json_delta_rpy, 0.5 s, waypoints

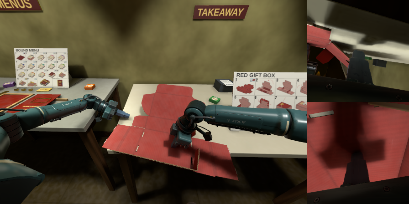R 436 27 17, 0 24 -97, -99 -12 -3, 0. L 543 313 28, 30 -81 -51, 94 34 1, 0. Base. Head 17 34. Camera 113 25 454, 80 24 -56, 29 -96 0

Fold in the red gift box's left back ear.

{"right": {"position": {"x": -4.6, "y": 0.0, "z": -13.7}, "rotation": {"roll": -0.3, "pitch": 1.1, "yaw": 0.2}}, "left": {"position": {"x": 24.4, "y": -35.9, "z": -8.2}, "rotation": {"roll": -0.1, "pitch": 0.2, "yaw": -4.3}}}
